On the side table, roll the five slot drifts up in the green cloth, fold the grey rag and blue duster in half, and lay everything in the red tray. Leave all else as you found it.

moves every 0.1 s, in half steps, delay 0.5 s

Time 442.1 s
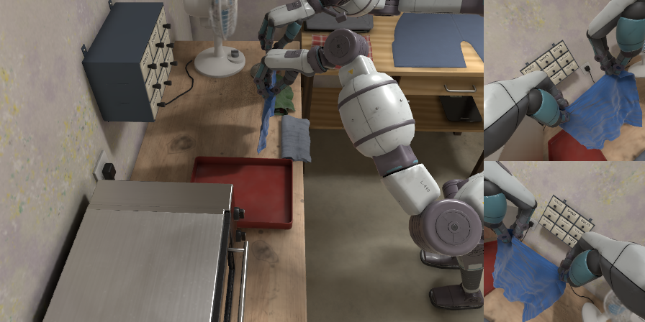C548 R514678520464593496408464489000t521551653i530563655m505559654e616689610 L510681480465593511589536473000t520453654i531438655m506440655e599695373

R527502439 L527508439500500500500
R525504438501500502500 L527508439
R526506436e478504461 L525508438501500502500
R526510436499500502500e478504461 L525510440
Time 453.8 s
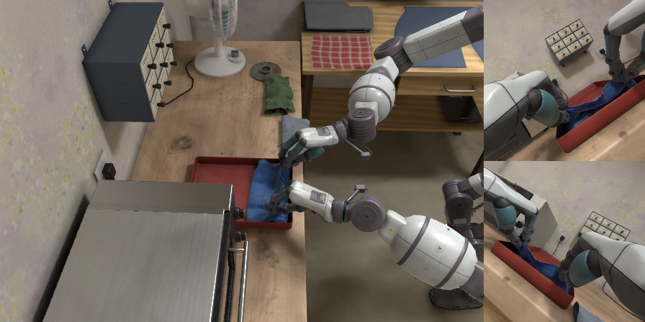C548 R522741469431570483432429483000t521551653i530563655m505559654e628732588 L512743430434572521569569479000t520453654i531438655m506440655e662735349

hold
hold
hold
R498500501
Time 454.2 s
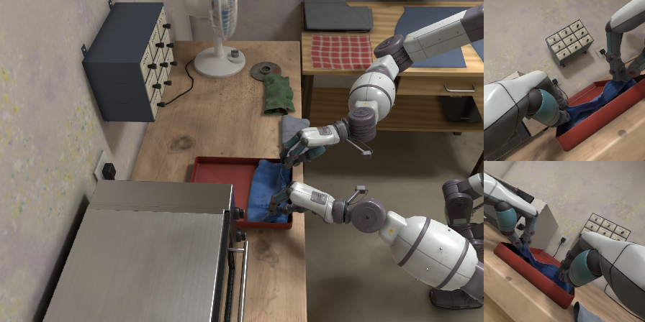C548 R523741469431570481433428482000t521551653i530563655m505559654e629732589 L513744430434572521569569479000t520453654i531438655m506440655e662735349

hold
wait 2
R500502500
R499504502502500499500
R499504502504498495500 L499500502
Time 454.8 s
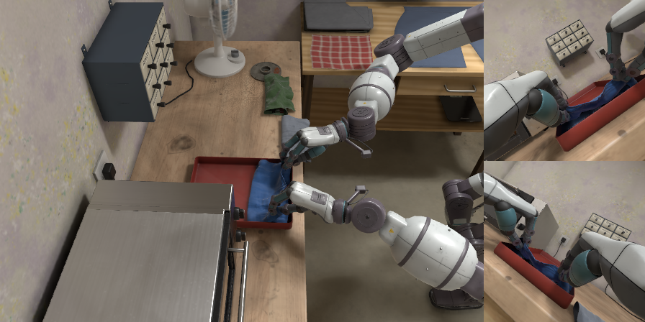C548 R522741469431570481433428482000t521551653i530563655m505559654e629732589 L513744430434572521569569479000t520453654i531438655m506440655e662735349

R499504504502498492500 L501502502
R498508501502496492500 L501502502499500502500
R496508499502496492500 L502502501
R495506495502496492500
R494504490502496492500
R494504486504496495500 L501502498
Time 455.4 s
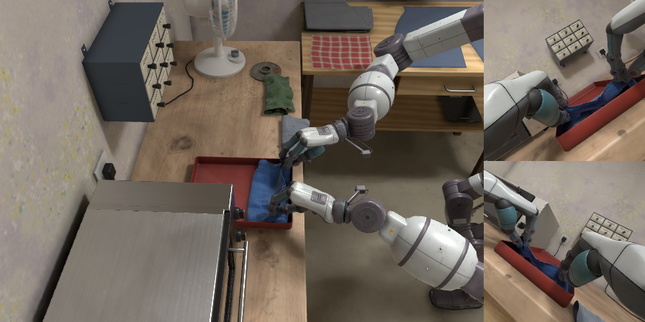C548 R522742470433571481431430480000t521551653i530563655m505559654e628730590 L513744430434572521569569479000t520453654i531438655m506440655e662735349

R493502488504498495500
R494504490502498494500 L501502498
R496502493
R498502493501498498500
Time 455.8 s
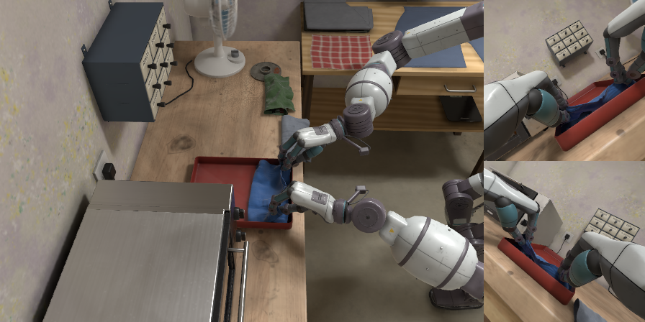C548 R521744469437575481428434478000t521551653i530563655m505559654e625728590 L513744430433571520568570479000t520453654i531438655m506440655e662736350

R499500496501498498500
R499500498 L501500498
hold
hold
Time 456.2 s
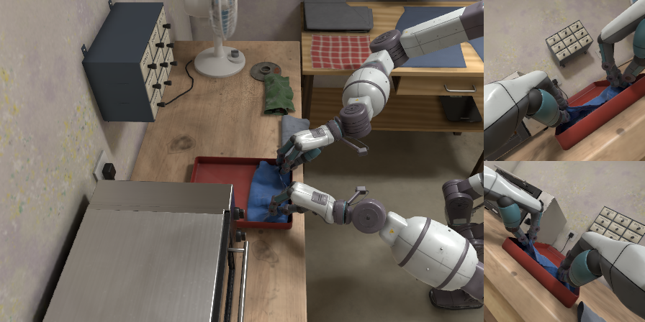C548 R520745467441578481426437475000t521551653i530563655m505559654e623726588 L513744430433571520568570479000t520453654i531438655m506440655e663736350

hold
hold
hold
R502500499
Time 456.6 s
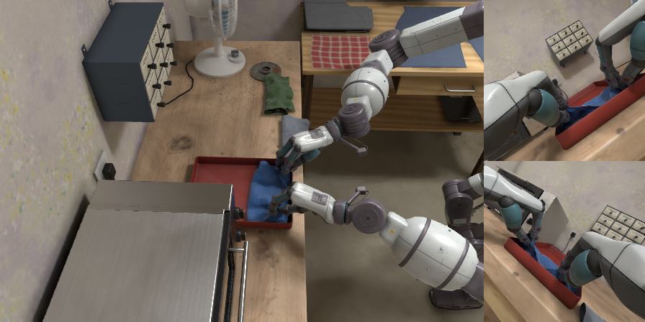C548 R520745466441579480426438474000t521551653i530563655m505559654e622726588 L513744430433571520568570479000t520453654i531438655m506440655e663736350

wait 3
R498498499t502518493i499489495m501497497 L499498502t503479492i498513495m500504497
R496496499t501503498i499502499m500508500 L498496501t502494496i499498499m500492499
R494496498t500485500i500515501m500517500e492490498 L496496501t502510499i500483500m500484500
R494496498t500480501i500517501m500519501 L496496501t501517500i500478500m500481501
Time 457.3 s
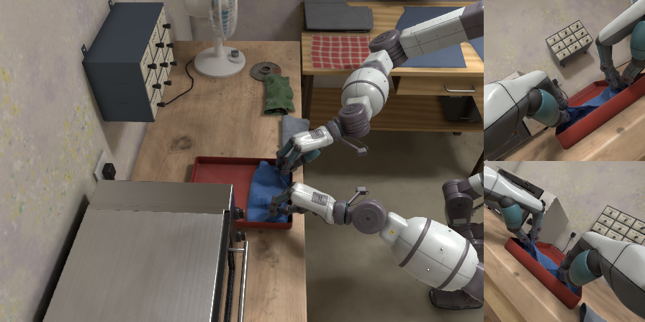C548 R520745466441579480426438474000t521551653i530563655m505559654e623726588 L513744430433571520568570479000t520453654i531438655m506440655e663736350

R494496498t500480501i500518500m500516500 L495496503t501518501i500478499m500483501
R496498499m500511500 L495496503t500510500i500489499m500489500
R496500499t500490500m500506500 L496494501t500503500
R496500499t500491501 L496494501
R496500499t500491501 L496496501
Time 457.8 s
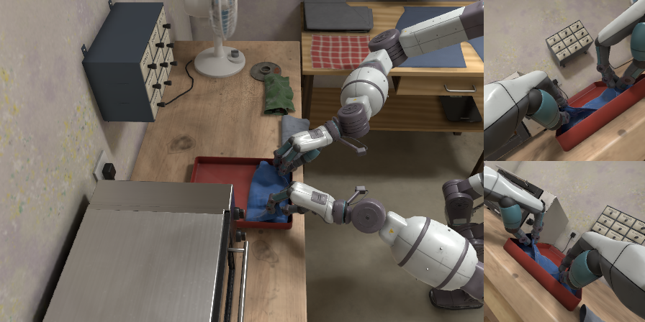C548 R519744466441579480426438474013t521541653i530575655m506575654e621724588 L512743430433571520568570479015t521460653i530425655m506426654e662735350

R496500499t500491501 L496496501
R496500499 L496496501
R498500499 L496496501
R504500501t500495501 L502496499
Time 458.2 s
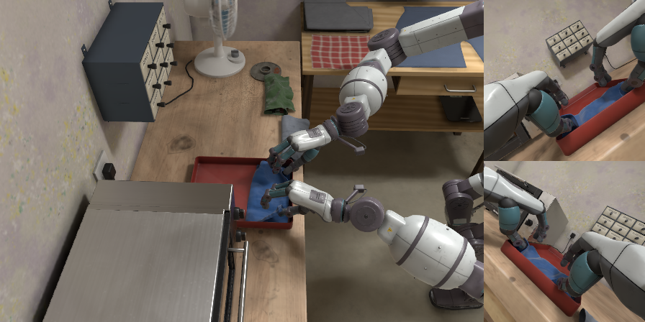C548 R518743465441579480426438474031t521534652i530585655m506585654e621724587 L511742430433571520568570479035t521470653i530414654m506415654e661735350

R512498503 L511494499
R520496503t500497501 L518492496
R526494505 L524492496
R530492504t500498501 L528492495
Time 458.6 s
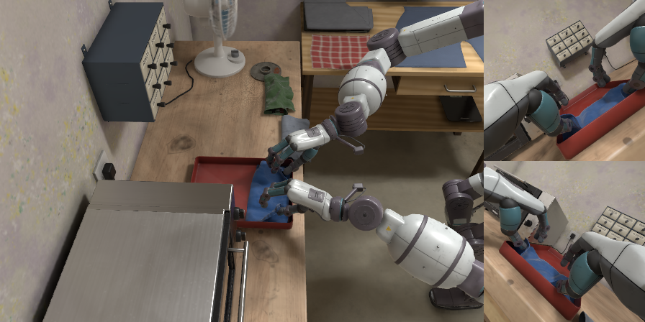C548 R517742465441579480426438474036t521529653i530586655m506585654e620723587 L510742431433571521568570479035t521470653i530414654m506415654e660735350

R532492505e506498514 L530490496
R530490504 L528488495
R528484503t501498500 L528486497
R526484503t501500500 L525486499
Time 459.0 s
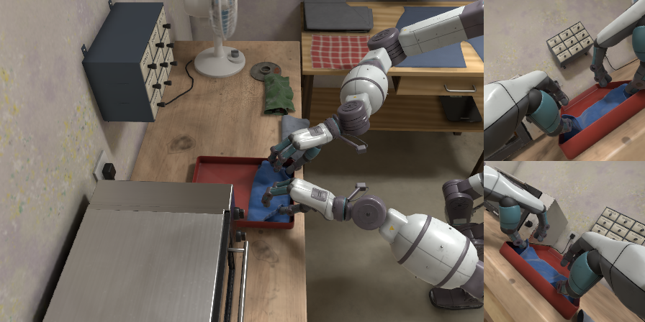C548 R521741465441579480426438474036t521529653i530586655m506585654e621724588 L514740430433571520568570479035t521470653i530414654m506415654e662734348

R520484501t501502499 L519486499
R510490501t500503499 L511492499
hold
hold
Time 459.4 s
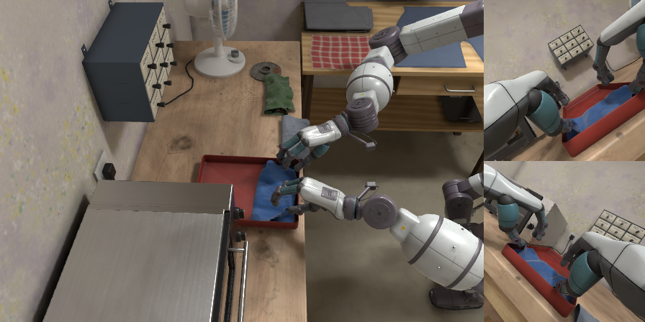C548 R527739466441579480426438474037t521527654i530586655m506585654e623724591 L520738429433571520568570479035t521470653i530414654m506415654e667733346

hold
R498498501501500496500 L499496502499502496500
R495496503503502490500 L501492502496502491500
R493494504504502486500 L501486502495502486500
